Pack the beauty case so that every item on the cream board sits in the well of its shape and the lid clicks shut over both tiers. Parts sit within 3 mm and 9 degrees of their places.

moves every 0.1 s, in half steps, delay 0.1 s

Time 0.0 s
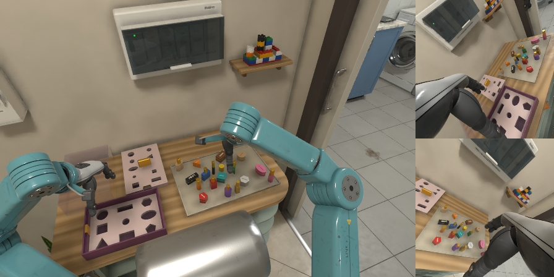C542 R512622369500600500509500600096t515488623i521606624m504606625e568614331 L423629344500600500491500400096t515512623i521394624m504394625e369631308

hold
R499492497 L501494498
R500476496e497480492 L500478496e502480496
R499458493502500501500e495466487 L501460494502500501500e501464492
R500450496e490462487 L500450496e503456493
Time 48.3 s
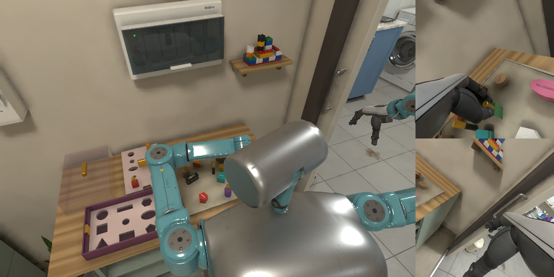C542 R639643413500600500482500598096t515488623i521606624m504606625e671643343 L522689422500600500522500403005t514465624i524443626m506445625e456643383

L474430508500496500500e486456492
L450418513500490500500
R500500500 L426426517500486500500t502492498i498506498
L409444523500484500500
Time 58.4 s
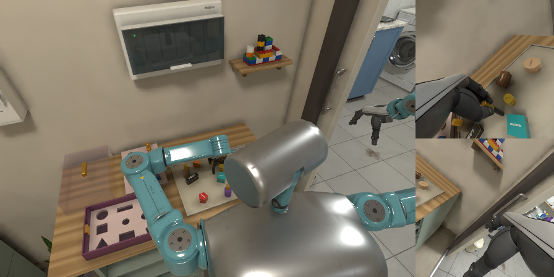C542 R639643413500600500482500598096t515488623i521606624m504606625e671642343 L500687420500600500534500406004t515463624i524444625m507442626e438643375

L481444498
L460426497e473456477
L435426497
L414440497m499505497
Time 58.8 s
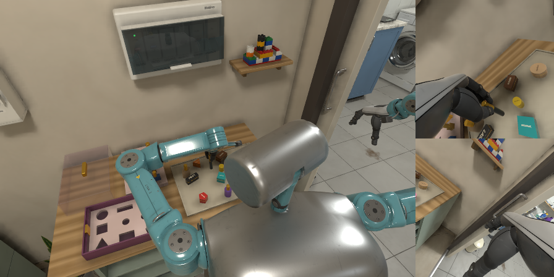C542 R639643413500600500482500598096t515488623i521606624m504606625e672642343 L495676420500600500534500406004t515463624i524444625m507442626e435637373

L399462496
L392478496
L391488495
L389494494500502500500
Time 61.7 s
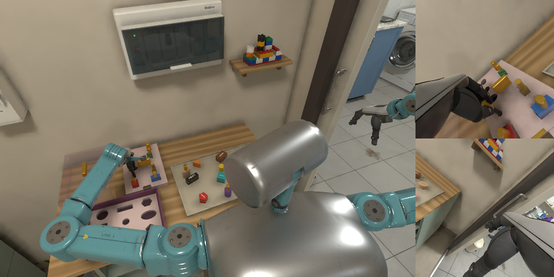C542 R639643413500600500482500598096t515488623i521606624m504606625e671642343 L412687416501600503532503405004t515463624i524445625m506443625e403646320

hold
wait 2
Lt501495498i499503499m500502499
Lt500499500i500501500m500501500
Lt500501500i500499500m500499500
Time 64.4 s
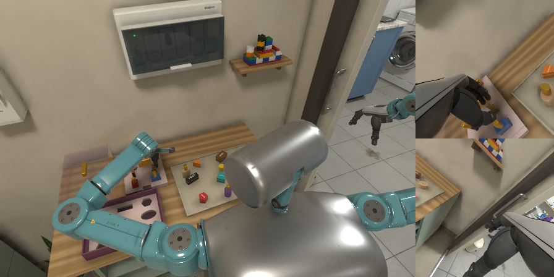C542 R639643413500600500482500598096t515488623i521606624m504606625e671642343 L442679418500600502529501404026t515474624i524433625m506433625e406643333

L601500506498504499500
L599500505499506502500
L586508503
L563518502498502499500
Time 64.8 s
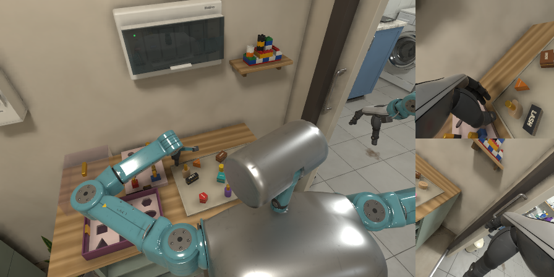C542 R639643413500600500482500598096t515488623i521606624m504606625e671642343 L463679418499600501525501403026t515474624i524433625m506433625e412643347

L535522500
L513514501
L502508501
hold
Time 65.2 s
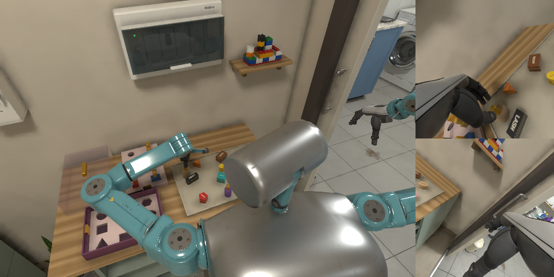C542 R639643413500600500482500598096t515488623i521606624m504606625e671642343 L469682419500600500525500403026t515474624i524433625m506433625e415644353

hold
hold
L500508500
L501518498
L501528498
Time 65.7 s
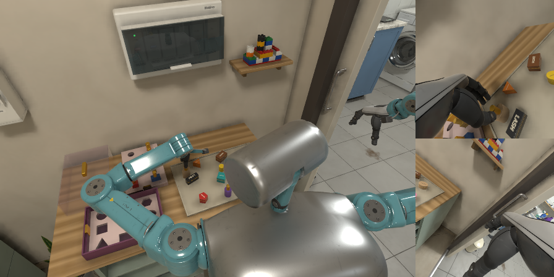C542 R639643413500600500482500598096t515488623i521606624m504606625e671642343 L469683419500600500525500403026t515474624i524433625m506433625e415645353

L498530499e496506494
L498526499
L500518500
hold
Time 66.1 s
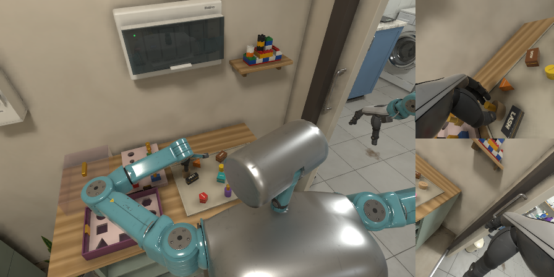C542 R639643413500600500482500598096t515488623i521606624m504606625e671642343 L469689418500600500525500403026t515474624i524433625m506433625e415646352

L500504500
hold
L500500500
Lt500497500i500503500m501502500
Lt500494500i500505500m501505500
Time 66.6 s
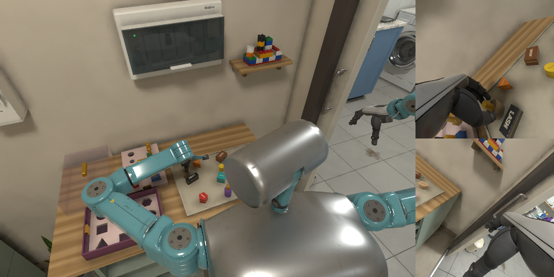C542 R639643413500600500482500598096t515488623i521606624m504606625e672642343 L469690418500600500525500403026t515474624i524433625m506433625e415647352

Li500505500m500505500
Lt500495500i500506500m500505500
Lt500496500i500506500m500505500
Lt500496500i500506500m500505500
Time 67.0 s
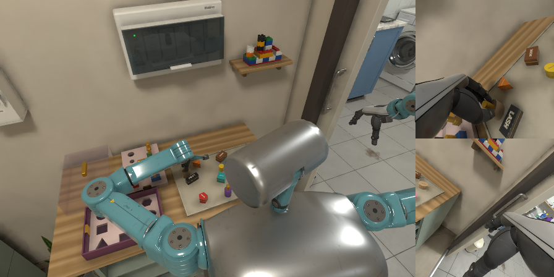C542 R639643413500600500482500598096t515488623i521606624m504606625e671642343 L469690418500600500525500403013t515467624i524440626m507439625e415647352

Lt500501500i500501500m500505500
Lm500505500
Lt501494499i500504499m500501499
Lt501489497i499506498m500501498
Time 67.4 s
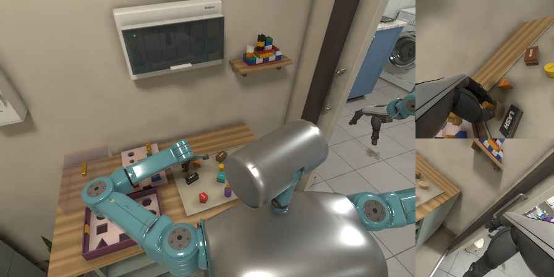C542 R639643413500600500482500598096t515488623i521606624m504606625e671642343 L469690419500600500525500403011t515468625i524441626m507444626e415647352

Lt500493498i499504499m500500499
Lt500494498
L500498500t501493498i499504499m499502499
L500494500i499505498m499503499
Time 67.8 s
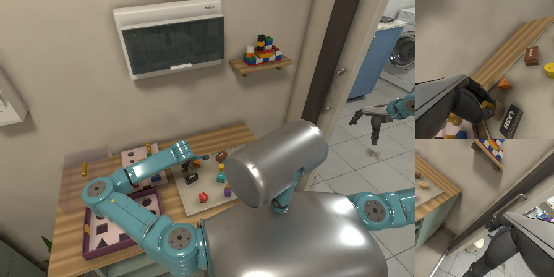C542 R639643413500600500482500598096t515488623i521606624m504606625e671642343 L469690418500600500525500403009t515466624i524442626m507442625e415647352

L500488500
L500474500t501492498
L500456500
L492432503500502500500
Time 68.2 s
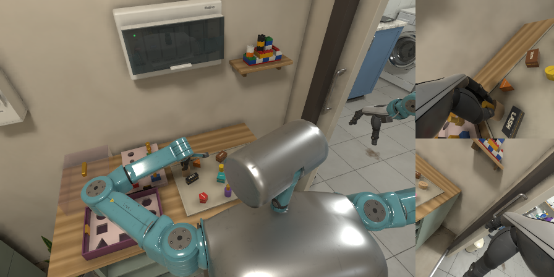C542 R639643413500600500482500598096t515488623i521606624m504606625e671642343 L469686418500600500525500403008t515466624i524442626m506442625e415646353

L479416504500504500500
L451424507500510500500
L425444510500516500500i499506499
L406466515500520500500t501491498e471488443
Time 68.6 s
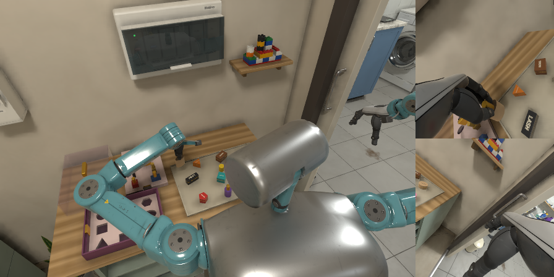C542 R639643413500600500482500598096t515488623i521606624m504606625e672642343 L460670420500600500518500402008t515466624i524442626m506442625e412640347

L397482515500520500500i499506498m500503498
L395492514500520500500t502490497i499506497m500504498
L394498516502522501500
L396502517502522501500
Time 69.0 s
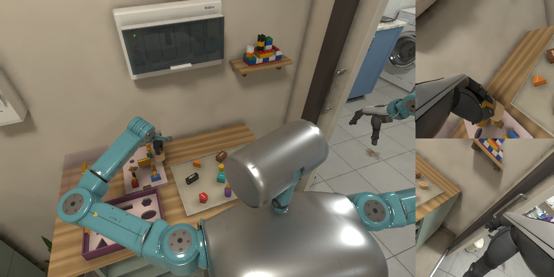C542 R639643413500600500482500598096t515488623i521606624m504606625e672642343 L438667423500600500503500400008t515465624i524443625m506443625e407640337

L397504515500522500500
L397508515499522502500
L399520514501520503500
L415542513502516501500
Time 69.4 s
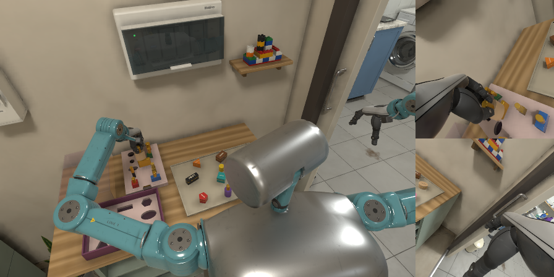C542 R639643413500600500482500598096t515488623i521606624m504606625e672642343 L419668426500600500489500401007t515465624i524442625m506443625e406641335

L434562510500514500500
L463566505
L488556503501502503500
L500536500
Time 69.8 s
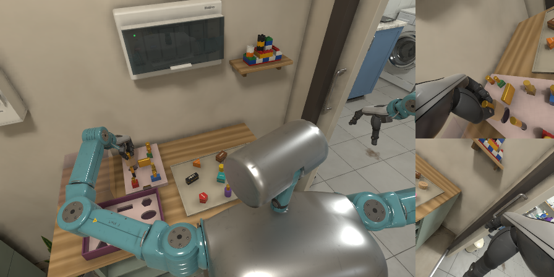C542 R639643413500600500482500598096t515488623i521606624m504606625e672642343 L407681428501600500481500402007t515465624i524442625m506443625e407645335

L501516498
L500506500
hold
hold
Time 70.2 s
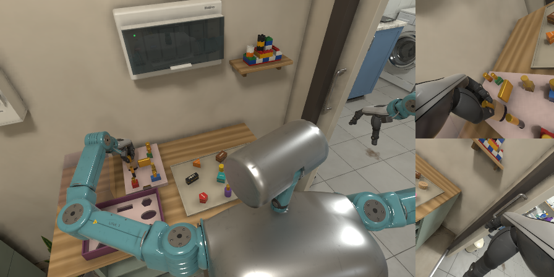C542 R639643413500600500482500598096t515488623i521606624m504606625e672642343 L407684428500600500481500402007t515465624i524442625m506443625e406647334

hold
L501506498501504498500e498492499
L501512498502508496500e499498497
L498512499
L500510500
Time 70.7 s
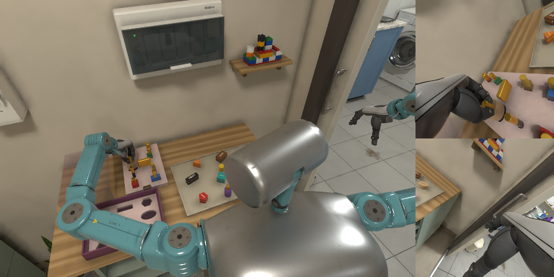C542 R639643413500600500482500598096t515488623i521606624m504606625e671642343 L407685428501600501478501402007t515465624i524442625m506443625e406646334

L502514501
L502518501
L500518500
L500516500
